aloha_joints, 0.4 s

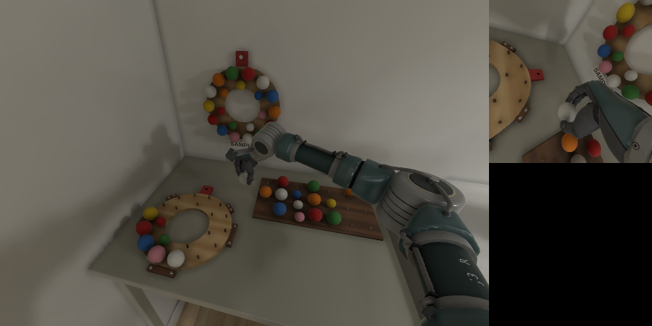R joints 83 34 -83 77 68 -57 26, 695 -88 98, 0 0 -100, 93 36 0, 36, tips 15 20 124, 24 72 126, 6 71 126, -10 42 57, -22 41 51. Torso joints 670. Base. Head -7 36. Camera 142 -15 558, 81 -10 -58, -13 -99 0
[1.452, 0.596, -1.455, 1.352, 1.187, -1.001, 0.458, 0.38, 0.015, 0.020, 0.124, 0.024, 0.072, 0.126, 0.006, 0.071, 0.126, -0.010, 0.042, 0.057, -0.022, 0.041, 0.051, 0.670, 0.000, 0.000, 0.000, -0.130, 0.620]

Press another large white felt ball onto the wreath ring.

[1.463, 0.377, -1.476, 1.291, 1.121, -1.032, 0.573, 0.22, 0.016, 0.027, 0.124, 0.024, 0.068, 0.125, 0.006, 0.068, 0.125, -0.011, 0.042, 0.057, -0.021, 0.041, 0.051, 0.671, 0.000, 0.000, 0.000, -0.129, 0.620]
